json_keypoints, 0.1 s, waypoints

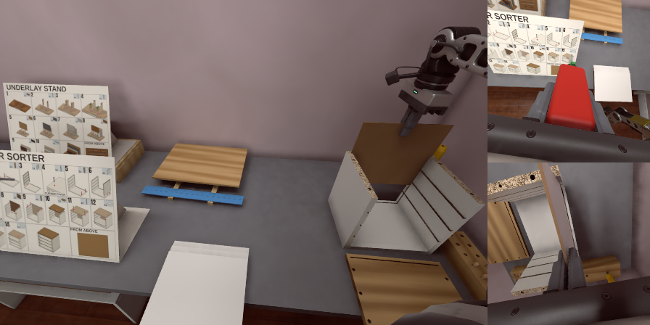R 384 -641 1065, 1 1 -100, 88 -48 0, 2. L 447 294 1213, 43 -37 -82, -65 -76 0, 42. Base. Head -25 39. Camera 118 -36 1353, 71 -33 -63, -42 -91 0
{"right": {"points": [383.4, -642.8, 1185.2, 374.4, -636.0, 1065.2, 394.0, -646.9, 1065.2]}, "left": {"points": [395.4, 338.2, 1311.8, 427.3, 270.7, 1212.9, 467.2, 317.9, 1212.9]}, "base": [0.0, 0.0, 0.000], "head": [-0.436, 0.675]}

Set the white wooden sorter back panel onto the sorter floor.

{"right": {"points": [383.0, -642.9, 1166.5, 375.3, -636.8, 1046.5, 392.8, -646.4, 1046.5]}, "left": {"points": [395.4, 338.7, 1313.0, 430.2, 275.0, 1214.0, 463.8, 314.3, 1214.0]}, "base": [0.4, 0.1, -0.001], "head": [-0.438, 0.675]}
